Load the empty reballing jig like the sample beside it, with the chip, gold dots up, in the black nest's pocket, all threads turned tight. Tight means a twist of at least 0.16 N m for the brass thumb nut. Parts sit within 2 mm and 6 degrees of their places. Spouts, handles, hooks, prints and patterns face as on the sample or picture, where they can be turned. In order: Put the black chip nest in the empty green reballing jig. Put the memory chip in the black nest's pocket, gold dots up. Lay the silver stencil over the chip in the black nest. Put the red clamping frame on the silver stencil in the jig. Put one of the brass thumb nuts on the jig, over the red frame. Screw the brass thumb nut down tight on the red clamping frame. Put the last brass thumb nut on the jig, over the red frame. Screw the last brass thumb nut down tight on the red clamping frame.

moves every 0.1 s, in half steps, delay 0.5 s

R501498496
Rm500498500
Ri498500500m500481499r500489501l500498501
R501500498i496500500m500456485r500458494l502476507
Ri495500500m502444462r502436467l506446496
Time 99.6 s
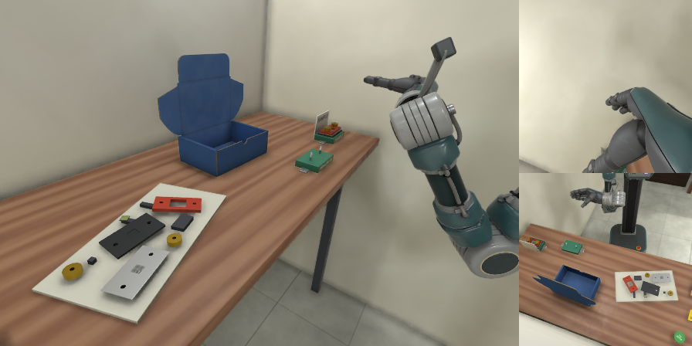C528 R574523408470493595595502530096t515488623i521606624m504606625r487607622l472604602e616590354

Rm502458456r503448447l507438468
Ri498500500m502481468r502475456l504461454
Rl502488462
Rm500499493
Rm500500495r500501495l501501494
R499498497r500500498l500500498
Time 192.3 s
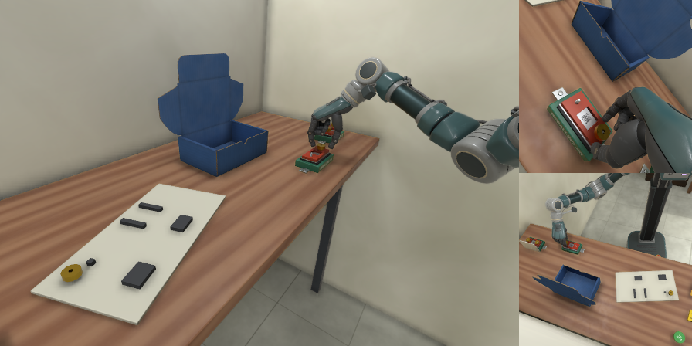C528 R549572441500600500402500520021t515522625i515573625m507544574r490540566l478539559e612547372

R501500498500478500500
R501500498500456500500
R501498498500444500500
R501498496500446500500
R501498496500464500500
hold
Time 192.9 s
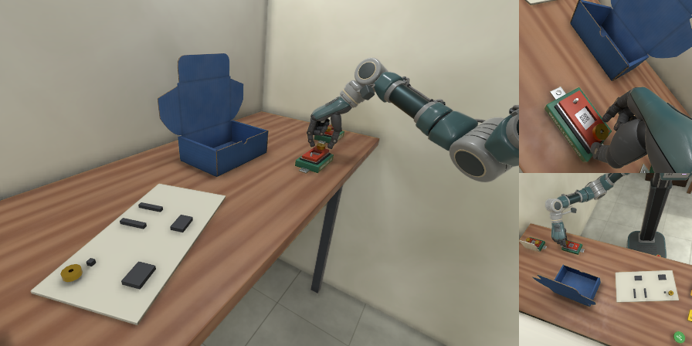C528 R549572442500600500401500516021t515522625i515573625m507544574r490540566l478539559e612546373

hold
hold
hold
hold
R499498496
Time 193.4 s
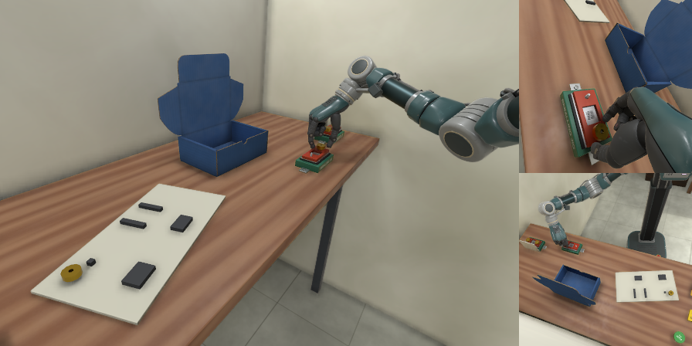C528 R548572442500600500402500481021t515522625i515573625m507544574r490540566l478539559e608539378

hold
R499498496
hold
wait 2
R501500496t500505500i500495500
R501502496
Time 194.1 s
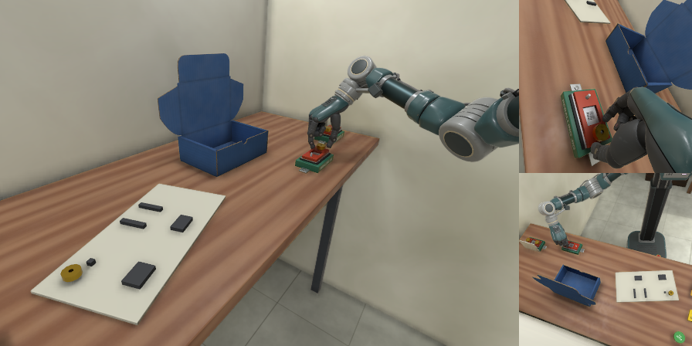C528 R548572442500600500402500481021t515522625i515573625m507544574r490540566l478539559e608539378

Rt500505500i500495500
Rt500505500i500495500
Rt499500500i500495500
Rt500499500i500495500
Ri500495500
R501500498500502500500i500494500
R501500498500516500500i501493500
R503500499500532500500t500510498i501491497
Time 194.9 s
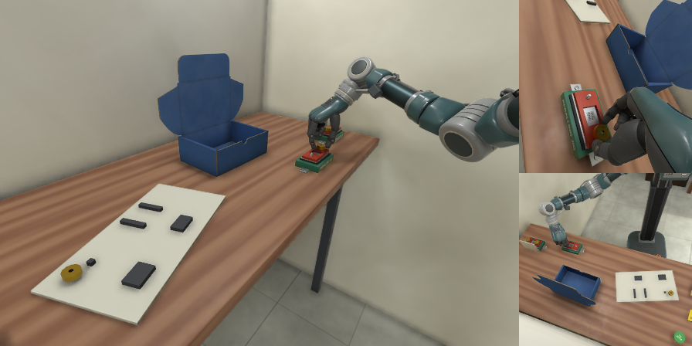C528 R548573442500600500402500481014t515526625i515567626m507544574r490540566l478539559e608539378

R503502497500540500500t502528491i504477490m500500497r500501498l501500498
R503500499502542501500t505542481i507464479r500500497e510530476
R503500499503542499500t508545478i509460476m500500497l501500497
R502498501503540499500m500500497r500500497
R501498503502528501500m500500497r500500497l501500498
Rm500500497r500500497l500500498
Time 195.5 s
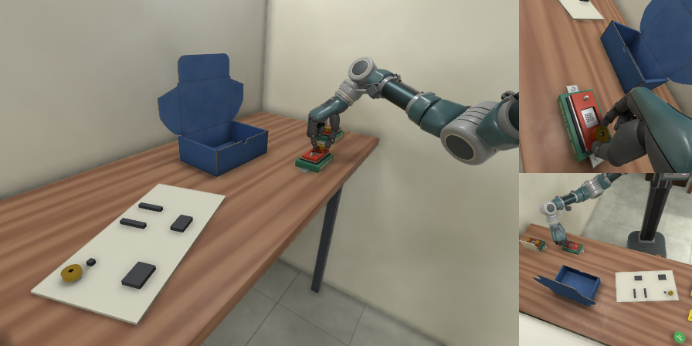C528 R548572442500600500400500491013t514524625i516561626m507544574r490540566l478539559e609541377

Rt512543479m500500497r500500497l500500498
hold
Rt513543478m500500497r500501497l500501498
R503498505503514499500
R503498505503536499500t514543478i507462477m500500497l500501498
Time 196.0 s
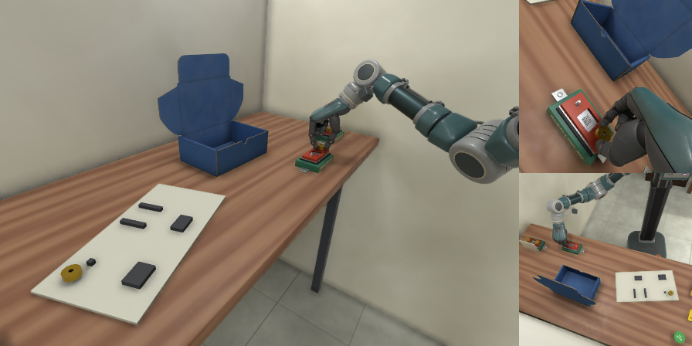C528 R548573441500600499403500523008t510528624i517560625m507544569r490540561l479539556e612548371

R504498506503542499500
R504498506502526501500t515543478i507462477m500501498r499501499l500501499
hold
hold
R502498501501518498500t516543478r500502499l500501499
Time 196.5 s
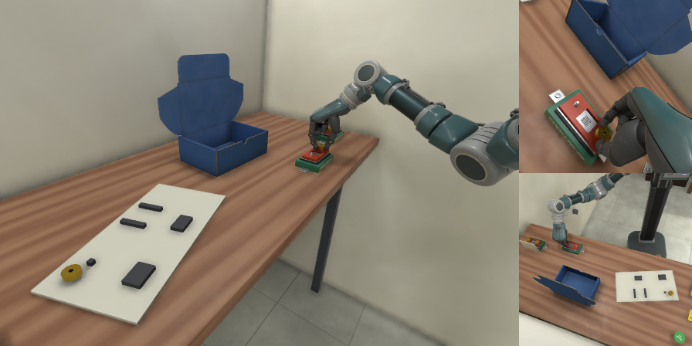C528 R548573441500600500406500533008t509529624i517560625m507544565r490541558l479540552e612549370

R502498501501534498500
R502496501502530501500
hold
Rt518543477i508463478
hold
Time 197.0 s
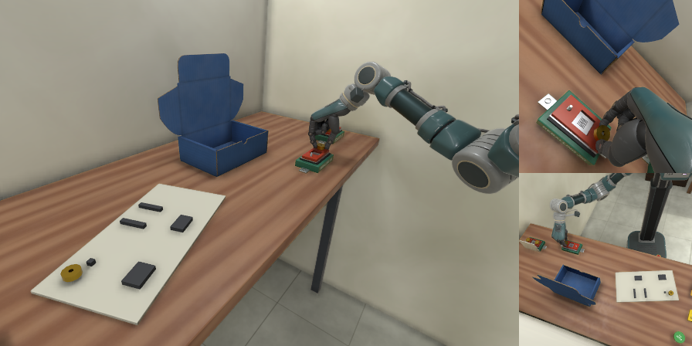C528 R548573442500600500411500546009t510529624i517560625m507545563r490542556l478542551e613551368

hold
R504496501501524498500
R504496501501544498500t518544477i508463479
R503496499502538501500
hold
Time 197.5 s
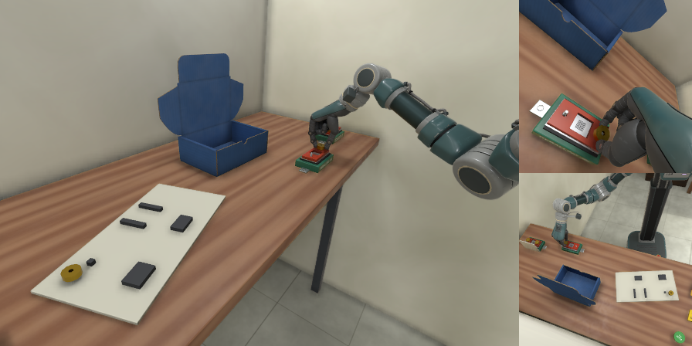C528 R548573442499600500418500557009t510529624i516560625m507545563r490543556l478542551e612553366

hold
Rt517544477
hold
R501496498501514498500
R501496498501536498500t518544476
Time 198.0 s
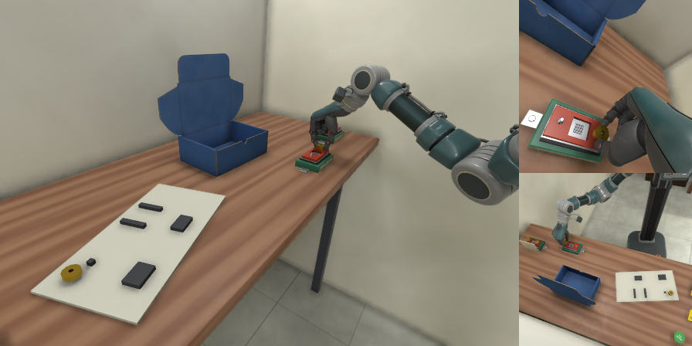C528 R548573442499600500431500573009t512529624i516560625m507545563r490543556l478542551e611555364

R501496498502542501500
R501496498502528501500
hold
hold
R501496496500518500500
R501496498500534500500
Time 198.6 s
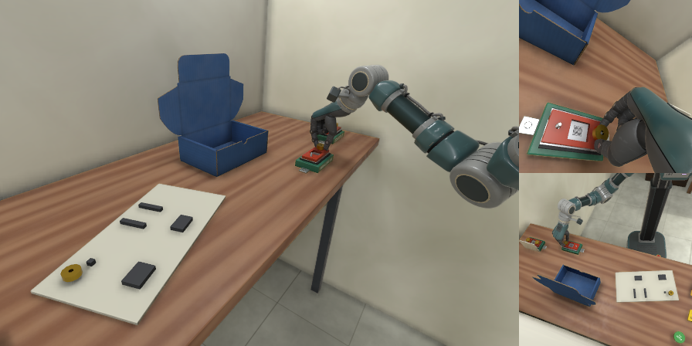C528 R548573442500600500445500583009t512528624i516560625m507545563r490543556l478542551e610557362

R499496497500530500500
hold
hold
hold
Rt512524492i503480492
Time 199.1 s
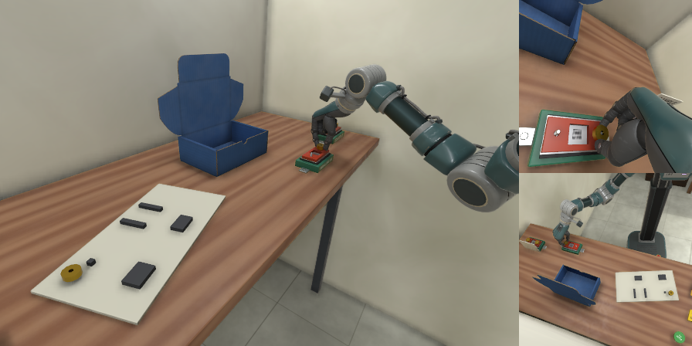C528 R548573442500600500456500590009t511528624i517560625m507545563r490543556l478542551e607558362

Rt500501500i500499500
Rt500499500i499501500
Rt501498500i499502500
Rt502499500i499502500
R503498497t502498500i499503500
Rt504494500i499509500m500499504r500498503l500498503
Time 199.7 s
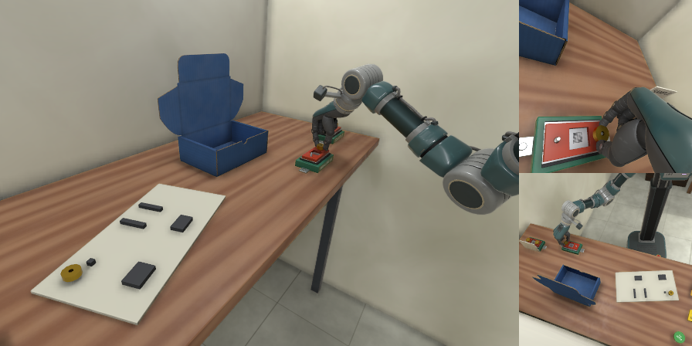C528 R548573442500600500461500592009t509528624i519560625m507545563r490543556l478542551e606558361

Rt506493500i499509500m500499506r500497504l500499503
Rt505497500r500498506l501498506
Rm499500506l501499503
R499488496502500501500t501502501i499501500m499500505r500500502l501498504
R498470493504498501500i499500500m500499505r500500502l501499503
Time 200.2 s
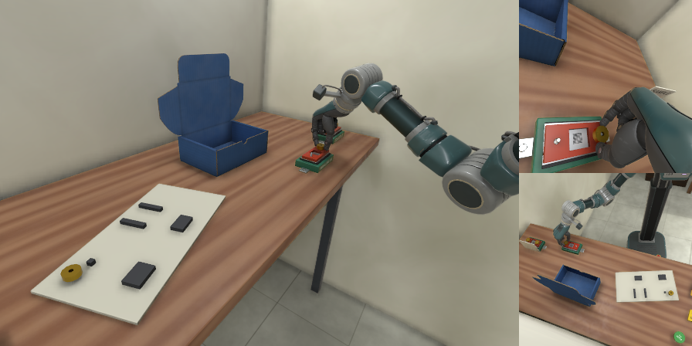C528 R548573442500600500462500593016t510524624i516565625m507545563r490543556l478542551e606558361

R486456479509496503500m500500502r500500502
R465456453518490508500m500500502r500500502l500500502
R442466426527484513500r500500502
R429474414530482516500r500500502
R427480409532482519500
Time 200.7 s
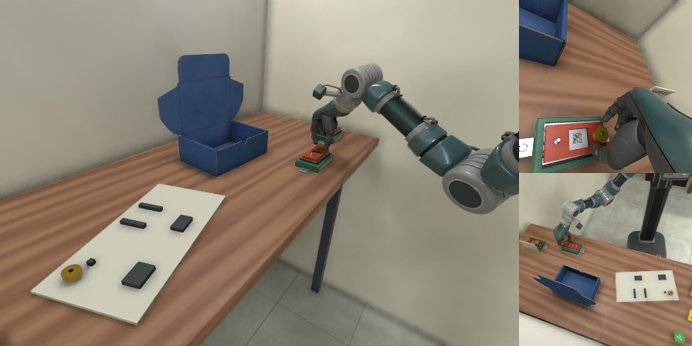C528 R548571442500600501462499592022t514521625i515572625m506544573r490540562l479539557e606558362

R425486408532480519500
R425490408529480520500
R425492408529480522500
R426494406525480525500
R426496406523478526500
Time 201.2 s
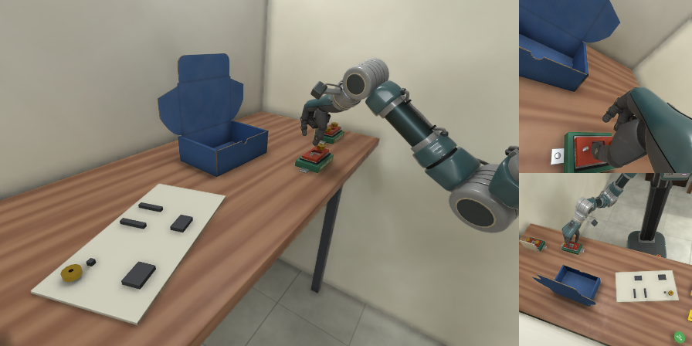C528 R534562427488597522453475584021t515521625i515572625m506543574r490540566l478539559e607565351

R425498408521478526500
R426498410519480525500e495518437
R424500410515480524500e500510462
R424500410510478520500e503502491
R424502412504478514500e493500508
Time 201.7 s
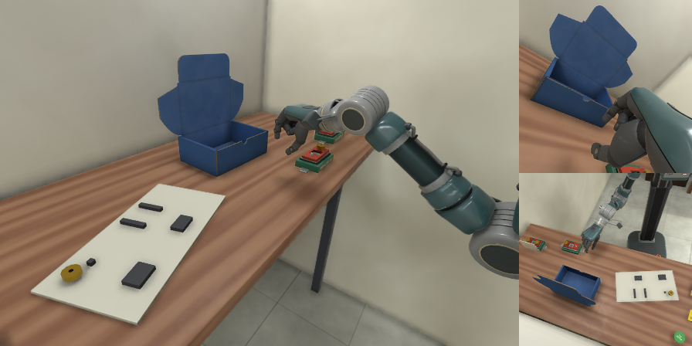C528 R516560407468586539447449568021t515521625i515572625m506543574r490540566l478539559e607572337

R425500414498478506500
R423500414491478495500
R421500413488480485500
R419500414486480479500
R419502414485480476500e411484528
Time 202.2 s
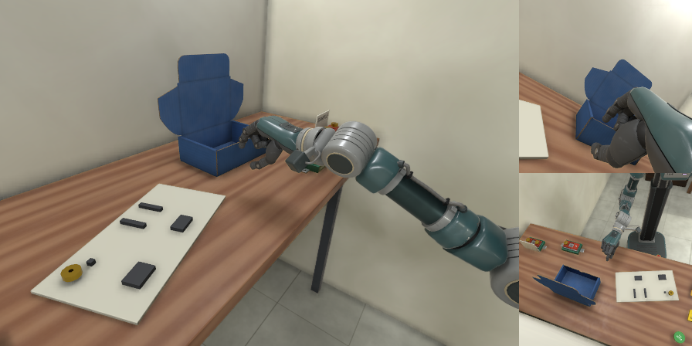C528 R495560385446572543448431551021t515521625i515572625m506543574r490540566l478539559e606576325

R419502414484480472500e408472548
R420504417485480468500e398468540
R418506416488480467500e392460534
R417508412488480467500e390452527
R419510412490480465500e390436533
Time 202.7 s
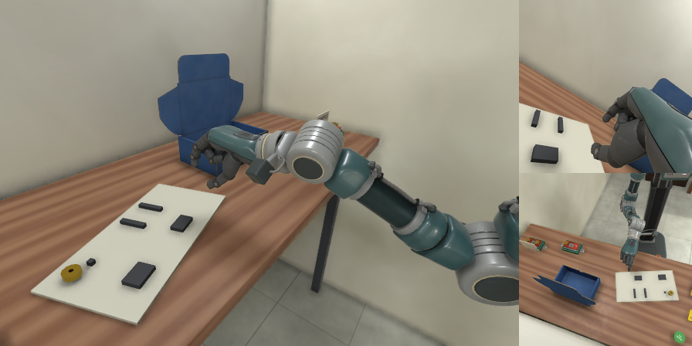C528 R473561362448582524432443546021t515521625i515572625m506543574r490540566l478539559e588575329

R421514415492482466500e390424533
R421522419495482465500e393416530
R424528422495482465500e397412512
R438532438495484471500e415430489
R459534457497488478500
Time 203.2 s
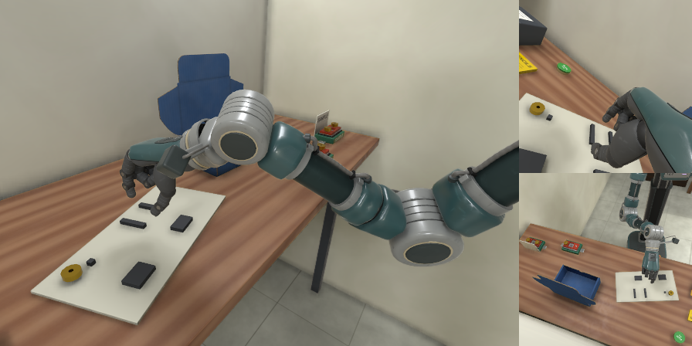C528 R452564340471595507412471537021t515521625i515572625m506543574r490540566l478539559e561564338

R481530475498492487500
hold
hold
hold
hold
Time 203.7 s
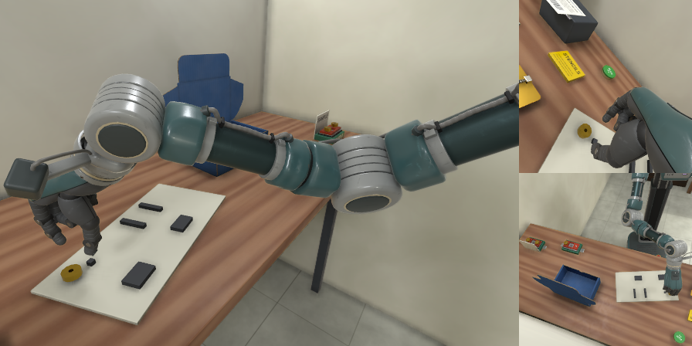C528 R437570324496600501404496526021t515521625i515572625m506543574r490540566l478539559e541548340

R499518497
R497534497
R499540497
R501528496
R503516497
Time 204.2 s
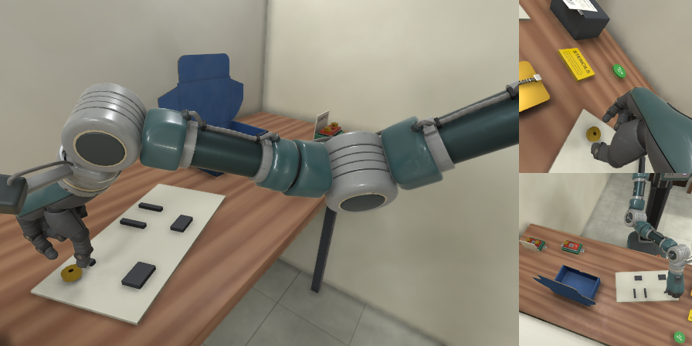C528 R435573323500600500403500524021t515521625i515572625m506543574r490540566l478539559e537545337

hold
hold
hold
R501500498t501504500i500497500
Rt501507500i500495500
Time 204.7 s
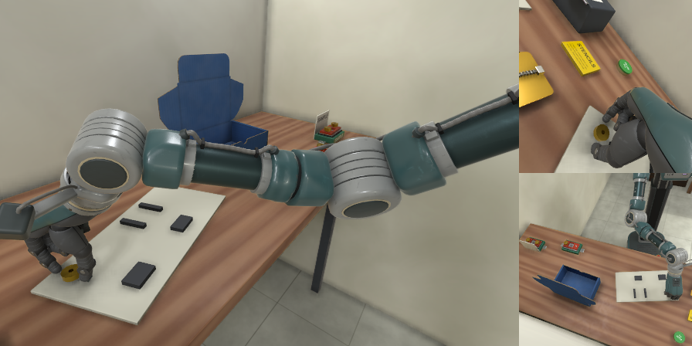C528 R435581322500600500403500524021t515521625i515572625m506543574r490540566l478539559e539547336

Ri500494500
Rt500507500i500494500
Rt500507499i500494500
Rt500507499i500494500
Rt500508499i500496500
Rt501506498i501495498m500500499
R503502499t501510497i502491497m500500497r500500498l500501498
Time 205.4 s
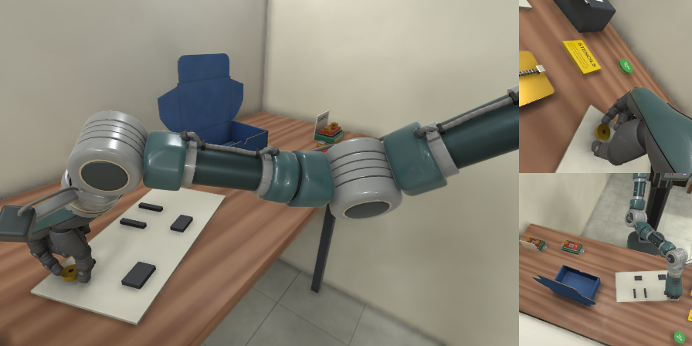C528 R435580322500600500403500524015t515525625i515568626m506543574r490540566l478539559e538547336

Rt501513496i502487496r500500497l501500497
R503500499t501511497i502488496m500500497l501501497
R503492497t501511497i501487496m500500497r500500497l501501497
R503484497m500500497r500500497
R501470498t501508498i501491498m500500497l500500498
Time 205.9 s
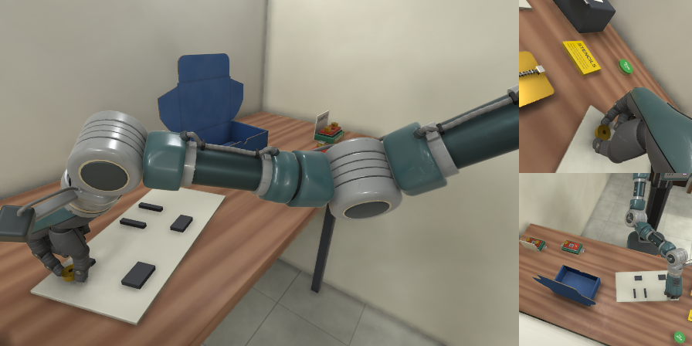C528 R435580322500600500403500524010t515529625i515565626m506544574r490540566l478539559e538547336

R501464498t501505499i501494499m500500497r500500497l500500498
R501472498t501506499m500500497r500501498
Rt500507498i501492498
R501498498t500509498i501491498m500501498r500501499l500501499
Rt500510497i501490497m500501498r500501498l500501498
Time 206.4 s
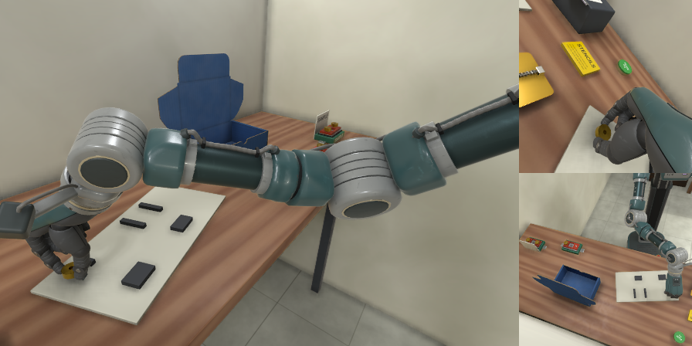C528 R435578322500600500403500524009t515529624i515564625m506544569r490540561l479540555e538547336

Rt501511497i501489496m500501498
R508486503t502512497i502488496m500500498
R520468515500496500500r499501499
R540454538500492500500r499501499
R560454560500490500500t501512497
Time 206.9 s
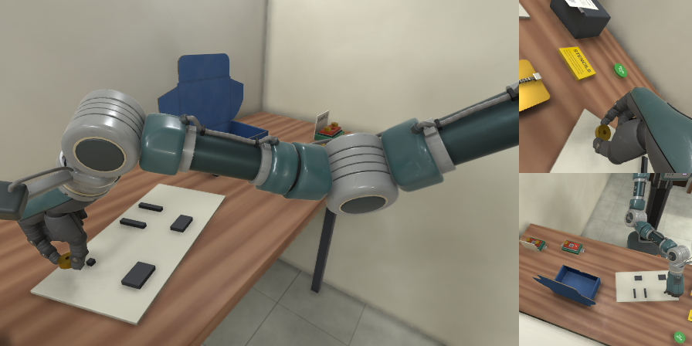C528 R435575323500600500403500524010t515529624i515564626m506544565r490541559l479541553e537546337

R574462575500490500500
R581470581501490498500
R583478582501488498500e572500576
R583482580501488498500
R584484583500488500500
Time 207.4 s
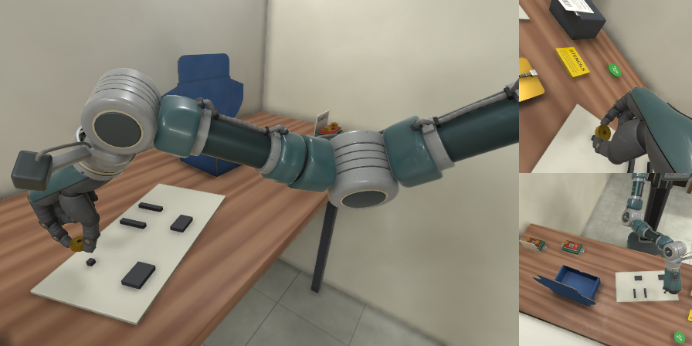C528 R440568328500600500402500520010t515529624i516563625m506545563r490543557l478541551e540546341

R584486583498488499500
R584488584499488497500
R582492584501488498500
R584494583501488498500
R584494583500490500500
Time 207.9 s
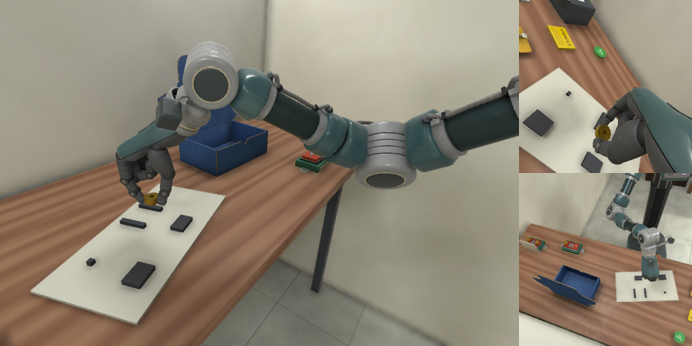C528 R463562350499600501400499510010t515529624i516563625m506545563r490543557l478541551e561547362

R584494583500490500500
R584498584501488498500
R584498584501488498500
R584500584500488500500e582468521
R586500583500490500500e578470513
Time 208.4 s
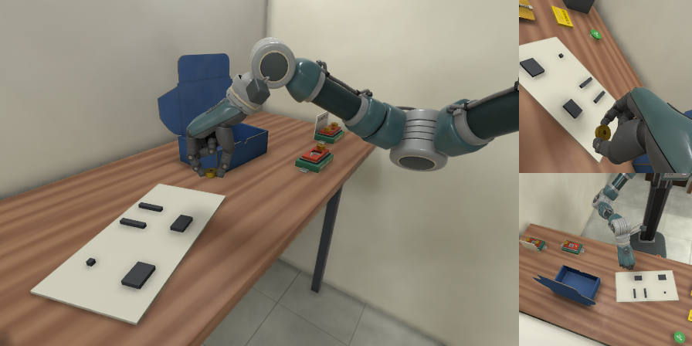C528 R484560371500600501400500499010t515529624i516563625m506545563r490543557l478541551e584543375

R586502583499488497500e569472508
R586504583501488498500
R584506583501488498500
R584508583501490498500
R584510583501490498500
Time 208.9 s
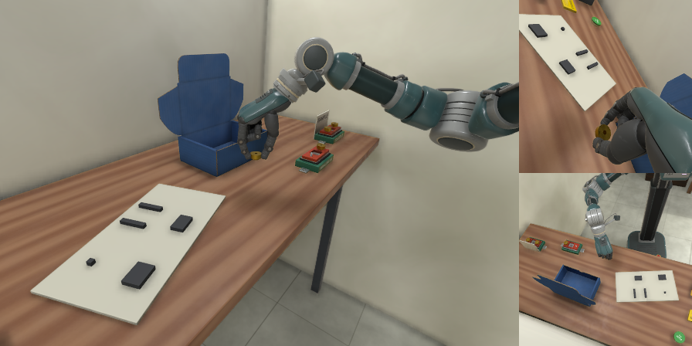C528 R505560393499600501401499489010t515529624i516563625m506545563r490543557l478541551e606535381

R584516578501488498500
R581522575500488500500
R565528559500490500500
R541534535501494498500
R517528512
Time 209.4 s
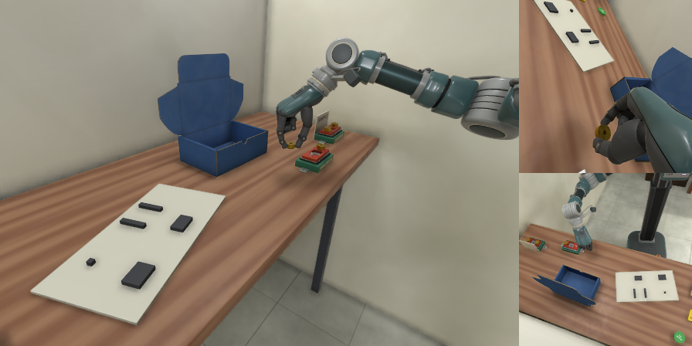C528 R526561414500600501402500479010t515529624i516563625m506545563r490543557l478541551e619529382

R506516502t501511497i501490497r500501499
Rt500507499i500494499
R501498496t500506499i500495499m500500501r500500501l500500501
Rm500500502r500499502
Rm500500503l501499502
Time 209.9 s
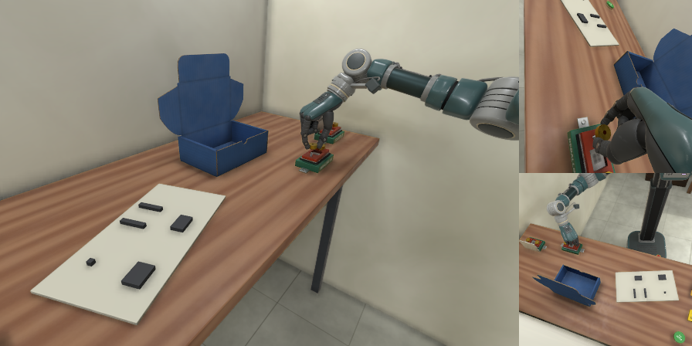C528 R539568427499600501404500473010t515529624i516563625m506545563r490543557l478541551e621529381

R499498497502498501500r500499502
R497498497
R499498497502500501500
hold
hold
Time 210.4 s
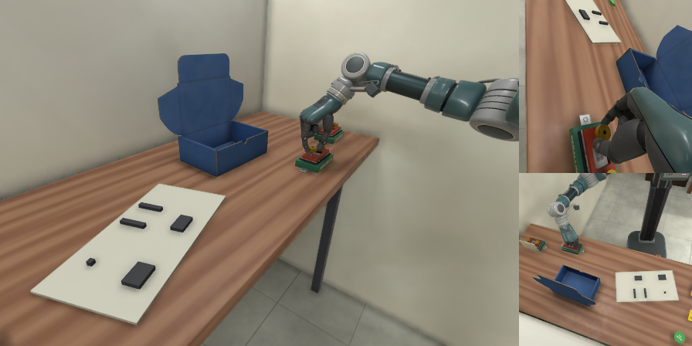C528 R539569427500600501404500473010t515529625i515564626m506545565r490542558l478541552e621530381

hold
hold
hold
hold
hold
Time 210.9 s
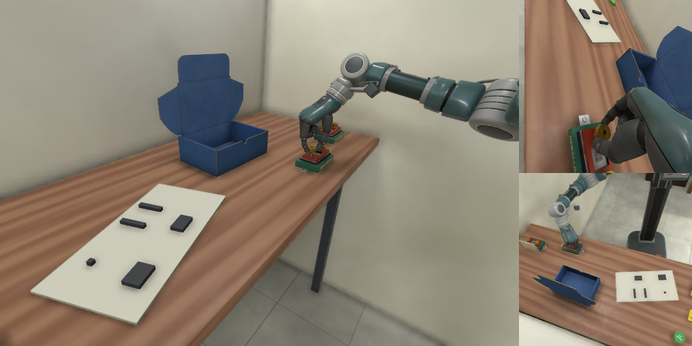C528 R539569427500600502404500472010t515529625i515564626m507545566r490542559l479540553e621530381

R501500498
R501502498
R503504499
R503504497
R501504496
R501504496
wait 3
R501500498498500499500
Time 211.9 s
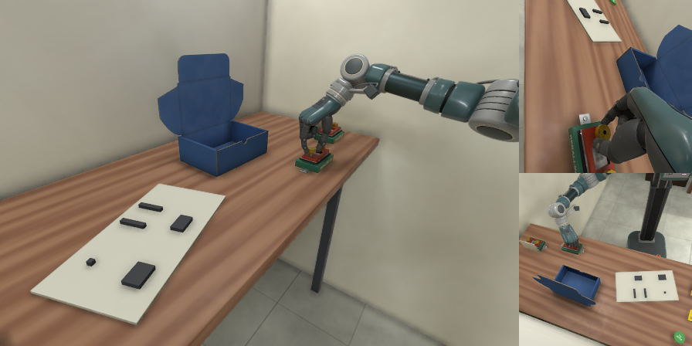C528 R539570428500600502404500472010t515529625i515564626m507545566r490542559l479540553e620530381

R501502498496502499500
R501502498496510499500
R501502498500524500500i501493498
R501502498502556501500t500508498i501492498
R501500498502582501500t500510497i501491497m500500499r500501499l500501499
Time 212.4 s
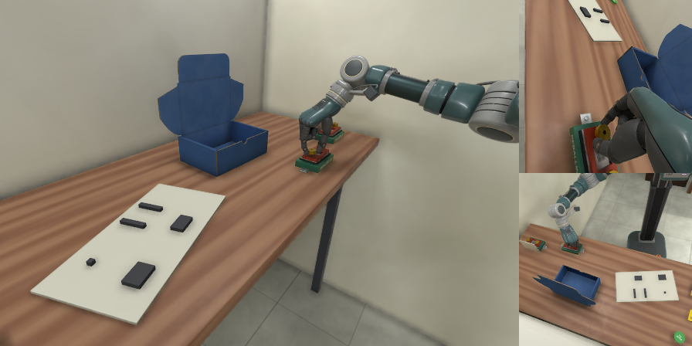C528 R539571427500600502404500472010t515529625i515564626m507545566r490542559l479540553e620530381

R501498498501568503500t500511497i501490497m500500498r500501498
R501498498501532503500t501512497i502488497l500501498
Rt501510497i502490497m500500498r500501498
Rt500506498i501493498
Rt500508498i501492498
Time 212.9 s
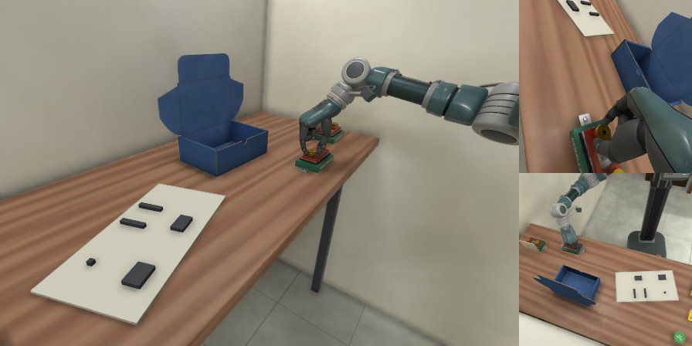C528 R539572427500600500400500498010t515529625i515563625m506545566r490542559l479540553e626533377

Rt500505499i500496499m500500501
Rt500501500i500499500m500500501
Rt500499500i500501500
Rt500499500i500501500
Rt500498500i500502500
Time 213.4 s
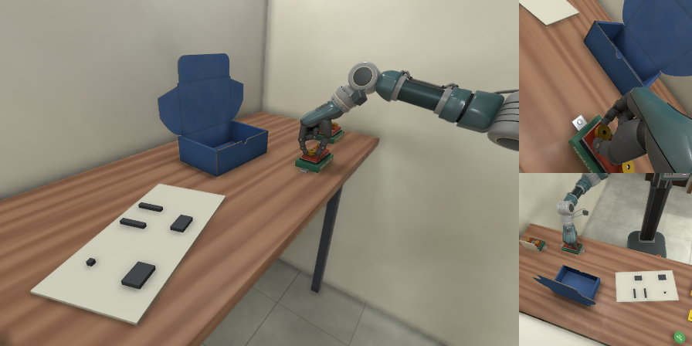C528 R539572427499600500402499520012t515527625i516565625m507545564r490543556l478541551e628534376

Rt500498500i500503500
Rt500494500i500508500m500500502r500498503l500499501
Ri500506500m500500506r500499504l501497503
Rm500499507r500498506l501498505
Rm500499507r500499503
R505498497r500500502l500500503
R516498497m500500503r500500502
R524498504l500500502
R527498513r500500502
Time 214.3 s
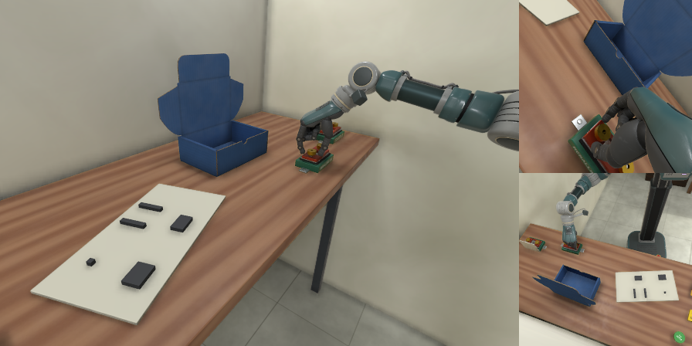C528 R539572428500600500402500520022t515521625i516572625m507544569r490542560l479539554e628534376

R530500518i499498500r500500502l500500502
R537500508
R539498490i500495500r500499501
R529498470i501493499r500499501
R511498459
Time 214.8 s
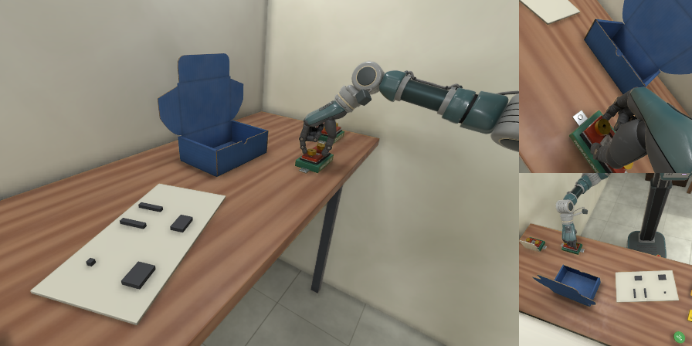C528 R541572428499600500402499520023t515521625i515575626m507543574r490541564l478539558e629534375

R490498455498500499500i502494499
R473498466
R463500486i501502501
R464500507i500504501
R473500525i499506501
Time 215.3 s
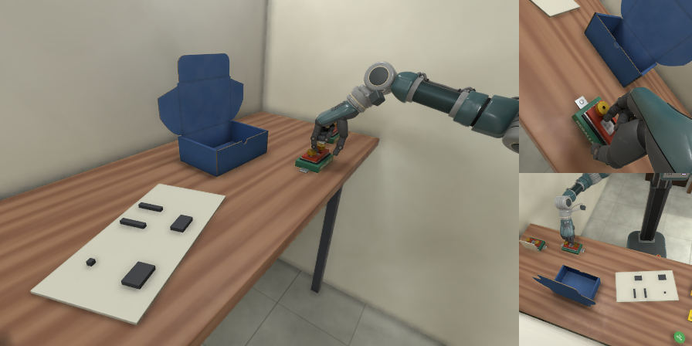C528 R549572427499600500402499521021t515521625i515570625m507543574r490540566l478539559e635536371

R489500534i498507501
R510498541i498507501
R528500530i498502500
R539498511i499499499
R536498487i499497499
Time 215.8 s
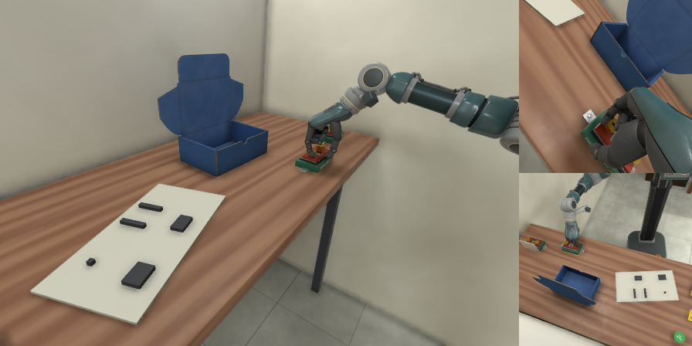C528 R542572424500600499402500520019t515521625i517567625m507544574r490540566l478539559e631535373

R525496468i500496499
R509496459i501494500
R490498453i502493500
R472498463
R463502486
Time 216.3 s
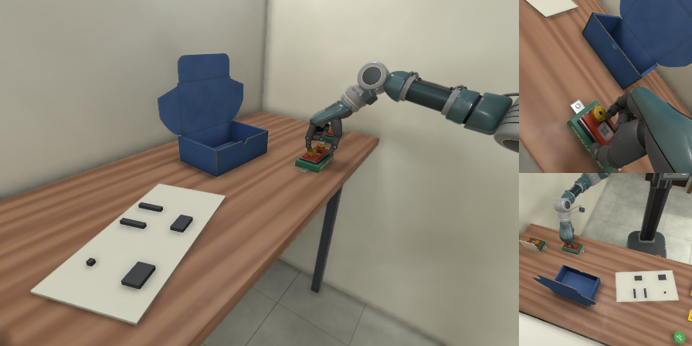C528 R547572430499600500402500521025t515521625i513578625m507544574r490540566l478539559e632535373

R463502509i500504501
R474500527i499504500
R491498535i499505501
R510498539i498504500
R527500528
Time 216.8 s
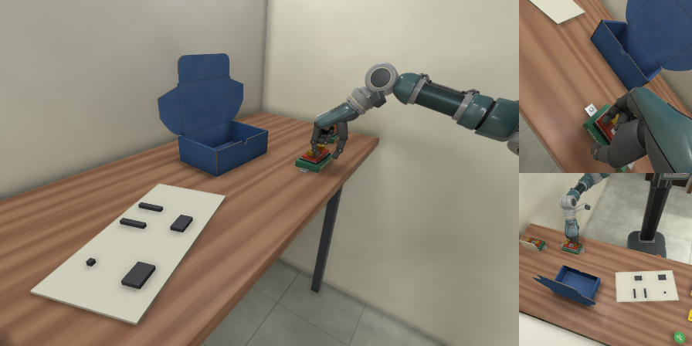C528 R545572422500600500402500520020t515521625i516568625m507544574r490540566l478539559e634536371

R539498509
R538498487
R527496469i500496500
R509498459i501494500
R490498455
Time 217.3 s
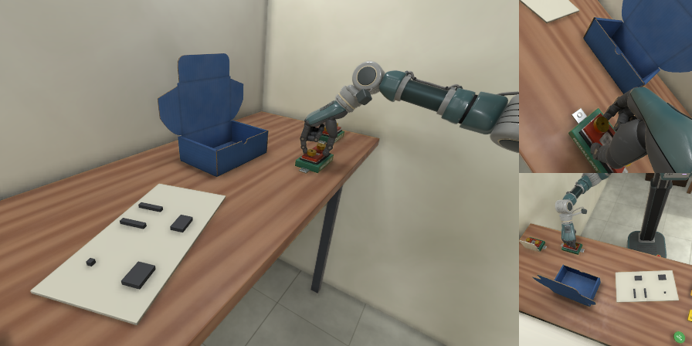C528 R543572430500600500402500520024t515521625i515576626m507544574r490540566l478539559e630534375

R471498465i501499500
R463500486i501502500
R464500507
R472500527i500506501
R488500536i499507501
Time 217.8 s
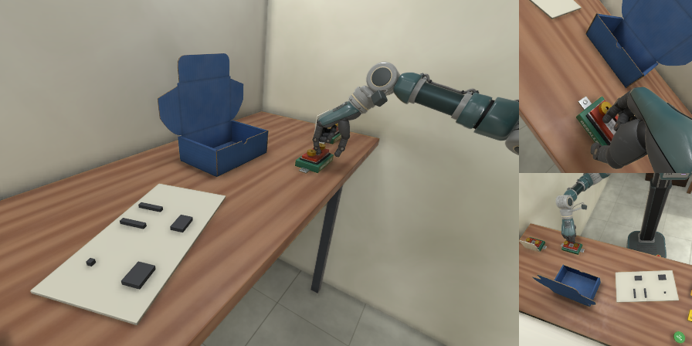C528 R549571425500600500402500521020t515521625i515569625m507543574r490540566l478539559e635537370

R510498541i498507501
R529500528i498502500
R539498509
R536498487i499497499
R525496470i500496499
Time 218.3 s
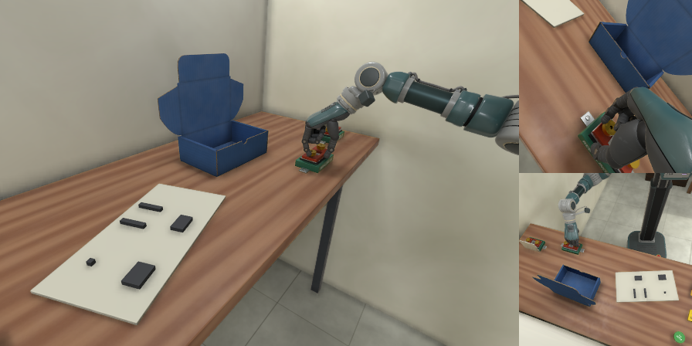C528 R541572426500600500402500520022t515521625i516573626m507544574r490540566l478539559e629535374

R509496459i501494499
R490498453i502493500
R473498460
R461500485
R463500509i500503501
